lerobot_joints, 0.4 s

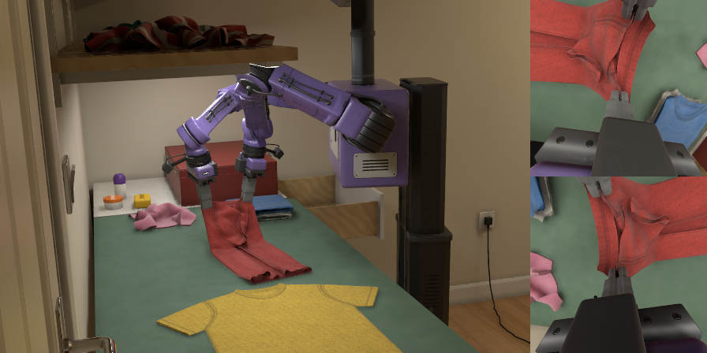R joints 101 13 70 84 -43 -102 -107, 489 -33 907, -9 -16 -98, -43 90 -11, 4. L joints 121 -3 62 107 -59 -65 142, 375 -87 907, 19 -3 -98, 39 -91 11, 3. Torso joints 734. Base. Camera 313 1809 1398, 0 -98 -22, -100 0 -4
{"right_j1.pos": 101.5, "right_j2.pos": 13.2, "right_j3.pos": 69.7, "right_j4.pos": 83.9, "right_j5.pos": -43.4, "right_j6.pos": -102.1, "right_j7.pos": -106.6, "right_grip.pos": 4, "left_j1.pos": 121.3, "left_j2.pos": -2.6, "left_j3.pos": 61.7, "left_j4.pos": 106.5, "left_j5.pos": -58.6, "left_j6.pos": -64.9, "left_j7.pos": 141.7, "left_grip.pos": 3, "t1.pos": 734.3, "forward.pos": 0.0, "left.pos": 0.0, "turn_left.pos": 0.0}

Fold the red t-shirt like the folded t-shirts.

{"right_j1.pos": 106.8, "right_j2.pos": 1.9, "right_j3.pos": 70.2, "right_j4.pos": 80.3, "right_j5.pos": -35.5, "right_j6.pos": -106.6, "right_j7.pos": -98.9, "right_grip.pos": 0, "left_j1.pos": 129.8, "left_j2.pos": 12.1, "left_j3.pos": 62.1, "left_j4.pos": 125.4, "left_j5.pos": -62.6, "left_j6.pos": -61.6, "left_j7.pos": 144.4, "left_grip.pos": 0, "t1.pos": 734.7, "forward.pos": 0.0, "left.pos": 0.0, "turn_left.pos": 0.0}
